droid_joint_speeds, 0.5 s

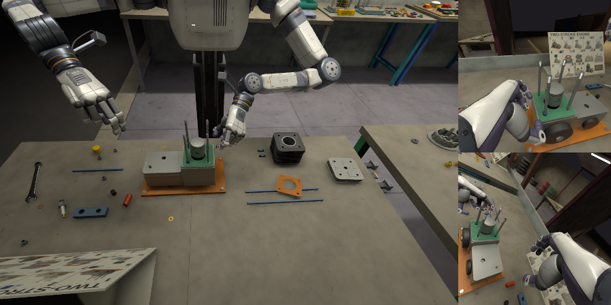R joints 71 72 -72 110 92 -46 -10, 544 -257 271, 12 12 -99, 70 69 17, 51, tips 15 13 125, 24 80 126, 6 80 126, -10 40 66, -21 40 60. L joints 37 39 -71 121 3 -55 103, 480 4 136, 16 -61 -78, -99 -10 -13, 32, tips 16 -15 108, 16 -80 109, 6 -43 74, -10 -40 66, -21 -39 59. Torso joints 730. Base. Camera 992 -19 626, -69 10 -72, 9 99 5

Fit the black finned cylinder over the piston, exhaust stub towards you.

[0.00, 0.00, 0.00, 0.00, 0.00, 0.00, 0.00, 0.46, 0.000, 0.000, 0.000, 0.000, 0.000, 0.000, 0.000, 0.000, 0.000, 0.000, 0.000, 0.000, 0.000, 0.000, 0.000, 0.00, 0.00, 0.00, 0.00, 0.00, 0.00, 0.00, 0.21, -0.001, 0.045, 0.031, 0.009, -0.047, 0.032, -0.003, -0.073, 0.099, 0.000, 0.000, 0.000, 0.000, 0.000, 0.000, 0.000, 0.000, 0.000, 0.000]
